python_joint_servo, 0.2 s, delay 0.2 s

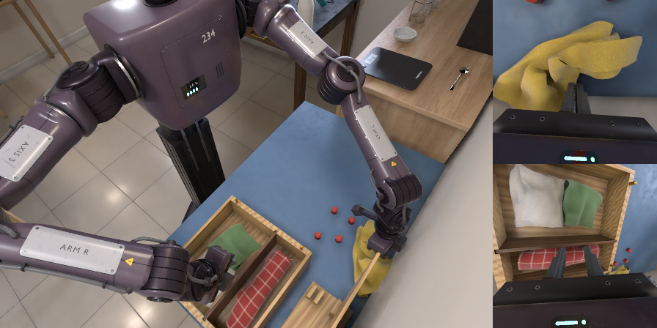R joints 98 64 -124 107 -53 18 -63, 405 -227 160, -12 41 -91, -25 87 42, 31. L joints 67 6 -99 29 -53 -4 113, 645 135 16, 20 -3 -98, 1 100 -3, 2. Torso joints 820. Base. Camera 651 -292 901, -48 34 -80, 69 72 -10
right.servo_j([1.716, 1.110, -2.156, 1.876, -0.920, 0.318, -1.096])
right.gripper.move(0.031)
left.servo_j([1.167, 0.112, -1.725, 0.500, -0.925, -0.072, 1.971])
left.gripper.move(0.002)
torso.move(0.820)
base.move(0.000, 0.000, 0.000)

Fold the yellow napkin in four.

right.servo_j([1.717, 1.112, -2.157, 1.878, -0.920, 0.317, -1.096])
left.servo_j([1.230, 0.227, -1.694, 0.763, -1.016, -0.216, 2.074])
left.gripper.move(0.004)
